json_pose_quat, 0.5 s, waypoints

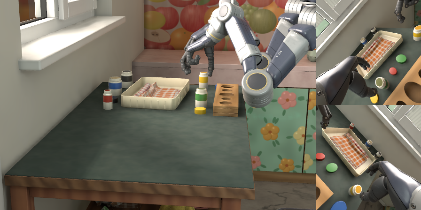R 469 -180 909, 0 0 -100, 97 24 0, 62, tips 15 8 125, 24 85 126, 6 85 125, -10 40 66, -21 39 60. L 460 98 909, 0 1 -100, -94 34 0, 67, tips 15 -6 125, 24 -88 126, 7 -88 125, -10 -41 66, -21 -39 60. Base. Camera 368 1914 1278, 12 -96 -26, -99 -13 0
{"right": {"position": [0.469, -0.180, 0.909], "rotation": [0.001, 0.615, 0.789, 0.000], "gripper": 0.062, "thumb": [0.015, 0.008, 0.125], "index": [0.024, 0.085, 0.126], "middle": [0.006, 0.085, 0.125], "ring": [-0.010, 0.040, 0.066], "little": [-0.021, 0.039, 0.060]}, "left": {"position": [0.460, 0.098, 0.909], "rotation": [0.002, -0.576, 0.818, 0.002], "gripper": 0.067, "thumb": [0.015, -0.006, 0.125], "index": [0.024, -0.088, 0.126], "middle": [0.007, -0.088, 0.125], "ring": [-0.010, -0.041, 0.066], "little": [-0.021, -0.039, 0.060]}, "base": [0.000, 0.000, 0.000]}

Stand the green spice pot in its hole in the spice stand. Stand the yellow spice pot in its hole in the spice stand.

{"right": {"position": [0.465, -0.182, 0.905], "rotation": [-0.001, 0.614, 0.789, -0.002], "thumb": [0.015, 0.010, 0.125], "index": [0.024, 0.084, 0.126], "middle": [0.006, 0.084, 0.125], "ring": [-0.010, 0.041, 0.066]}, "left": {"position": [0.456, 0.098, 0.905], "rotation": [0.000, -0.573, 0.820, 0.000], "gripper": 0.068, "thumb": [0.015, -0.007, 0.125], "index": [0.024, -0.087, 0.126], "middle": [0.007, -0.087, 0.125], "ring": [-0.010, -0.041, 0.065]}}
